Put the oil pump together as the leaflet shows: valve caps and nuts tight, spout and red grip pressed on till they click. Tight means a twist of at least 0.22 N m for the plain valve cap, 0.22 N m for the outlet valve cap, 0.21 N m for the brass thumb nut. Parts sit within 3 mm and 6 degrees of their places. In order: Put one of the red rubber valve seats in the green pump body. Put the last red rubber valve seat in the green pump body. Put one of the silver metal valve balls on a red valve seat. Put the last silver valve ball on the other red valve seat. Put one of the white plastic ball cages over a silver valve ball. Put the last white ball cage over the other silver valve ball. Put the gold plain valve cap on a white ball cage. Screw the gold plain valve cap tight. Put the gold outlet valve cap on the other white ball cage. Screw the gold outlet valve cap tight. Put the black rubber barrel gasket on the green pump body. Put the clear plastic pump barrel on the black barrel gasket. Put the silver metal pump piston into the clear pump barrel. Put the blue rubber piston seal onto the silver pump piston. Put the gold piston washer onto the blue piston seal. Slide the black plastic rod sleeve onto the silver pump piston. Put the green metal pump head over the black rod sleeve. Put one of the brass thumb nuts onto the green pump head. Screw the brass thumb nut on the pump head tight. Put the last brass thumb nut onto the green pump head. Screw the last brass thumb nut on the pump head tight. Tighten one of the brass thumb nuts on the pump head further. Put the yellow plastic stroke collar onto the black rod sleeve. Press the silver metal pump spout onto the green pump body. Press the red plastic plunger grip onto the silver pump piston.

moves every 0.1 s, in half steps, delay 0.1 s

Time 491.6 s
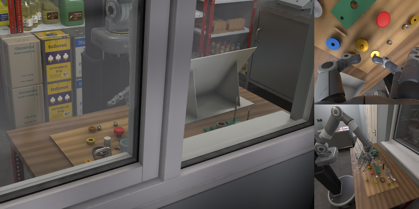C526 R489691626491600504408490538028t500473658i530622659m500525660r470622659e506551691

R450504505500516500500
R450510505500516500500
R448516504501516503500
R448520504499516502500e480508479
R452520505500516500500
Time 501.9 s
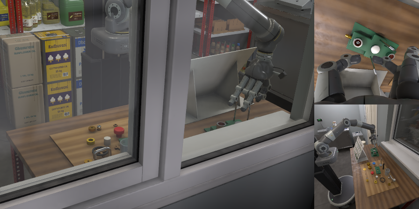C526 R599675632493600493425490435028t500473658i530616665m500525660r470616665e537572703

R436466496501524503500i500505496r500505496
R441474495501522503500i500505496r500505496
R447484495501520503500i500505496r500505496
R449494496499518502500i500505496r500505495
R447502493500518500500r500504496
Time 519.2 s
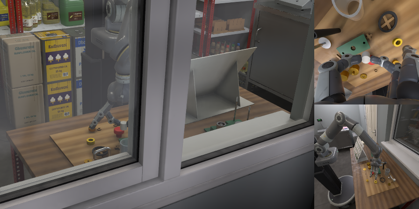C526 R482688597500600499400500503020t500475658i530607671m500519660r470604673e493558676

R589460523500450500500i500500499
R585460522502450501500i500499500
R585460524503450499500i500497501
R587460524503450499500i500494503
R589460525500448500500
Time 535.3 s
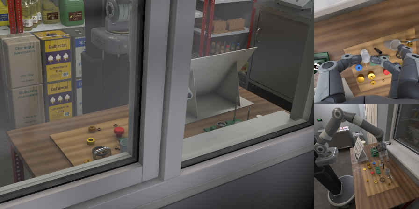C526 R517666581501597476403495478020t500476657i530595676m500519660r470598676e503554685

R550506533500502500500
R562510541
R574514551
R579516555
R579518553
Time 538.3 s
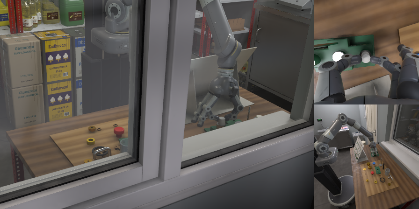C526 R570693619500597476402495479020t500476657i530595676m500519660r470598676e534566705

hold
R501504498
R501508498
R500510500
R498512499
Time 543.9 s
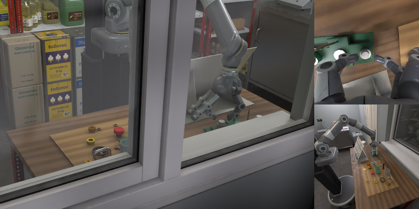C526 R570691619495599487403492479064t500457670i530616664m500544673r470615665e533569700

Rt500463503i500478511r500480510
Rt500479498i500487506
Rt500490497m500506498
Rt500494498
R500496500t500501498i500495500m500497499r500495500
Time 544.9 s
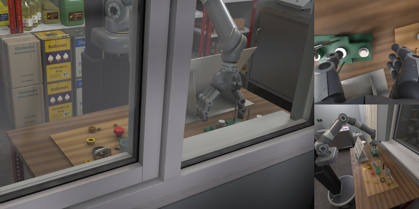C526 R569685618496599487404492472133t500420676i530577678m500576678r470577678e530565700

R468490475502464501500t500506499i500489499m500488500r500488500
R467494479502466501500t500506499i500489500m500488500r500488500
R467496479502466501500t500507499i500488500m500488500r500488500
R466498481502466501500t500509500i500488500m500488500r500488500
R468500483503466499500t500510500i500488500m500488500r500488500
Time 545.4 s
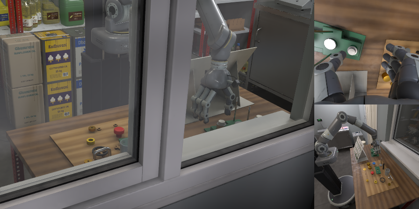C526 R559682611500599488421493439102t500430676i530558678m500556678r470557678e520560692

R470500484503464499500t500511500i500488500m500488500r500488500
R469500486502464501500t500511500i500488500m500490500r500489500
R470502488502466501500t500511500i500495500m500495500r500495500
R472504489502466501500t500511500i500495500m500496500r500496500
R471504493502466501500t500511500i500497500m500498500
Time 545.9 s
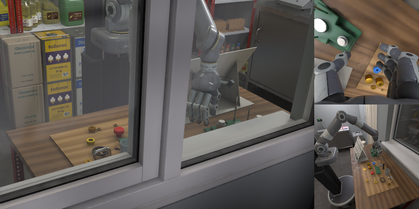C526 R551682607504600491446494416074t500445676i530544678m500542678r470543678e511559686

R470504496502464501500t500506500i500499500m500499500r500499500
R466506501502458501500t500506499i500495499m500495499r500495499
R460508506501450503500t500503500i500499500m500499500r500499500
R455508508501442503500t500505500
R451510509501434503500t500509499i500496500m500497500r500497500
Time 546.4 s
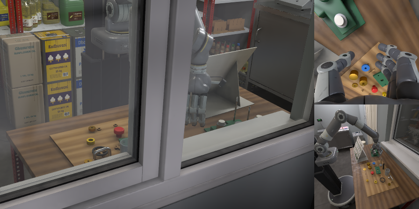C526 R541684607505600494485495401062t500454676i530540678m500539678r470539678e501556682

R448510510503432503500t500503500i500501500m500501500r500501500e446492480
R448510510503432503500i500501500
R452510512501436503500
R456508517501438503500
R460508527501440503500
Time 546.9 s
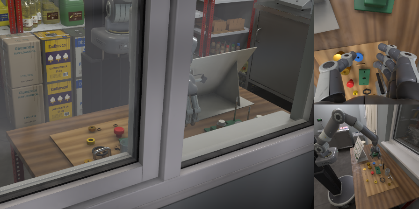C526 R528687610505600499547496412058t500458676i530540678m500540678r470540678e488554678

R459510535501440504500
R458510545499438504500
R458510551499434504500
R460508550501438504500
R466508546501444504500
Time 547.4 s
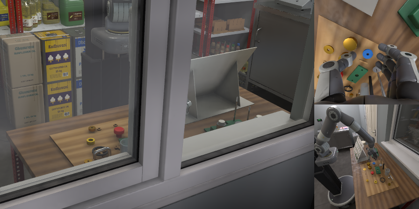C526 R517689620502600500587498450059t500458676i530540678m500540678r470540678e481550680

R472508539499452502500
R475508532499462502500
R482510522501474503500
R492514512502484501500
R496512505
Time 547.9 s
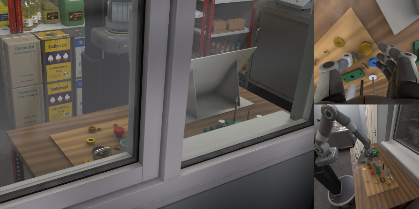C526 R509692630500600500600500491059t500458676i530540678m500540678r470540678e475547682

R497504501
hold
hold
R500512500
R500526500
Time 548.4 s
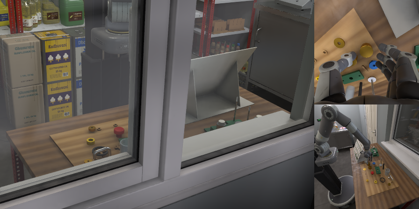C526 R509693630500600500600500492059t500458676i530540678m500540678r470540678e475547682

R501532498
R501528498
R500524500
R499518502
R499510502
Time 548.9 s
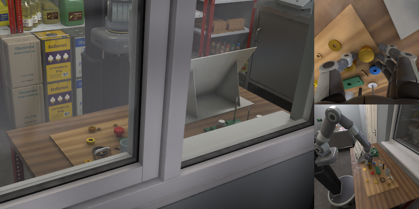C526 R509701630500600501600500492059t500458676i530540678m500540678r470540678e477552677

hold
hold
hold
Rt500508500i500492500m500492500r500492500
Rt500501500i500499500m500499500r500499500
Rt500506499i500497500m500497500r500497500
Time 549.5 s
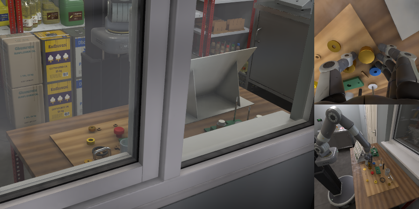C526 R509702630500600500600500492051t500461676i530537678m500536678r470536678e477552677

Rt500505500i500495500m500495500r500495500
Ri500495500m500495500r500495500
Ri500495500m500495500r500495500
Rt500499500i500495500m500495500r500495500
Rt500504499i500499500m500498500r500499500
Rt500510498i500497499m500496499r500497499
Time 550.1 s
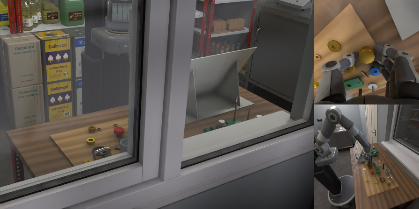C526 R509702630500600500600500492045t500464676i530530678m500532678r470530678e477552677

Rt500516496i500495498m500493498r500495498
R500492500
R503476499t500514496i500494499m500488497r500494499
R503456499499498502500t500511497m500485497
R505438497499496502500i500497500m500483496r500497500
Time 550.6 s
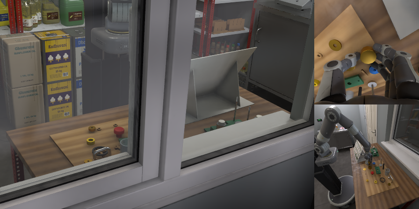C526 R509697630500600500600500493041t500471675i530524676m500536679r470524676e476549680

R511424497500494500500
R517416493500492500500t500508498m500486497
R521418492500490500500t500507499i500501501m500487498r500501501
R523424493500488500500t500505499m500488498
R526430492500486500500t500505499i500502501r500502501
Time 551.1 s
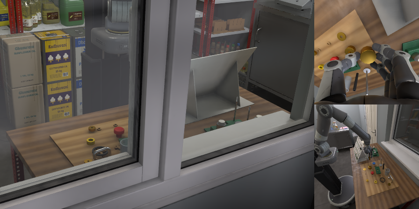C526 R513677629500600499600500500042t500470675i530523677m500536679r470523677e474541688

R531436489502484501500t500504499m500489498r500502500
R542450488502480501500t500503499i500502500m500490498r500502500
R553464486502474501500t500502499i500502500m500491498r500502500
R562478485500468500500i500502500
R568490484500464500500t500504499i500501500m500489497
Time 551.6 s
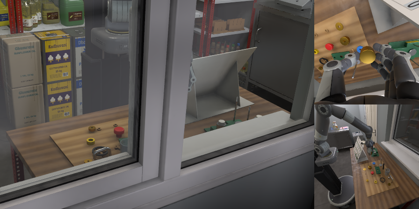C526 R527663625500600500597500524043t500468675i530526677m500534679r470526677e476540691

R574498486500462500500t500508499i500499500m500488498r500499500
R575500489500462500500t500510498i500498500m500488497r500498500
R574500493500462500500
R573500495501462498500t500509498i500498500m500489498
R579502496499460497500t500506499i500499500m500490498
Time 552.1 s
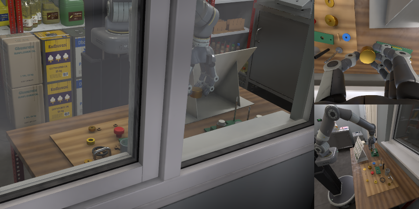C526 R547663623499600501582500557042t500469676i530524677m500534679r470524677e485548683

R589504500498454499500t500504499i500501500r500501500
R596502504500450500500t500503499i500502500m500491498r500502500
R597502505500450500500t500502499i500503500m500492498
R597502506498450499500r500503501
R595502512498450499500m500491498r500501501
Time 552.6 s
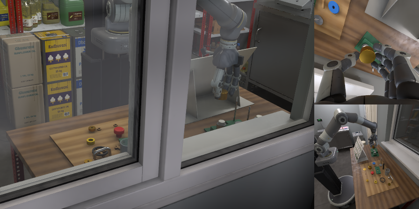C526 R573664624499600500547500588043t500468676i530526677m500534679r470526677e499560677

R596504517500450500500t500506499i500499500m500490498r500499500
R596506521501450498500t500509498i500498500m500489497
R592514522499452497500r500498499
R585528524498456499500
R575544522498462499500t500507498m500491498
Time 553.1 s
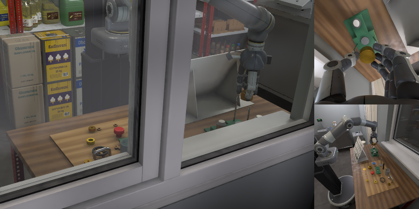C526 R598668630499600501502500600042t500468676i530525677m500534679r470525677e516574677

R563558521498468499500t500506499
R548560516499476497500t500505499i500501500m500491498r500501500
R532558511499482497500t500504499
R519548506499490497500m500492498
R510536503500496500500
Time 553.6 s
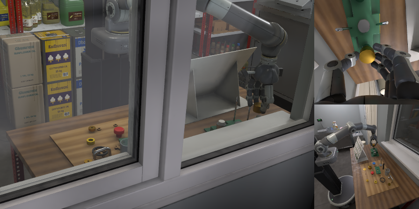C526 R610684634499600500481500598043t500468676i530526677m500534679r470526677e526588678

R502520501500498500500m500490498
R500508500t500505499
hold
Rt500506499
hold
R499504497
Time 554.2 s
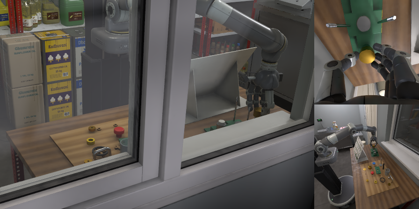C526 R611686634499600500480500598042t500468676i530526677m500533679r470526677e527590678

R499514496
R501518496t500505498m500492498
R501514498
R500506500t500504499
R498502499t500505499m500490498
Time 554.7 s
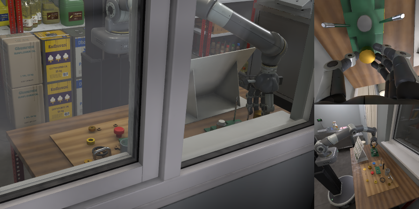C526 R611690633499600500480500598042t500468676i530526677m500534679r470526677e528593678

Rt500507498i500499500r500499500
R499500502m500489497
R501498503
R502498501
hold
